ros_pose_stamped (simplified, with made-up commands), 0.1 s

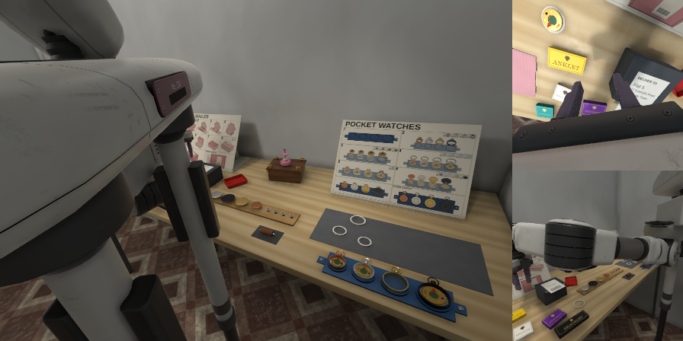R 808 50 128, -1 -1 -100, -4 -100 1, 49. Base. Camera -292 -298 548, 89 1 -45, -5 -99 -11
pose: {position: {x: 0.8084, y: 0.0496, z: 0.1283}, orientation: {x: 1.000, y: -0.020, z: -0.005, w: 0.004}}
gripper: {position: 0.0495}
base: {forward: 0.0000, left: 0.0000, turn_left: 0.000}

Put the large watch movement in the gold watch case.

pose: {position: {x: 0.8630, y: 0.0820, z: 0.0973}, orientation: {x: 1.000, y: -0.020, z: 0.000, w: 0.001}}
base: {forward: -0.0002, left: -0.0001, turn_left: 0.000}
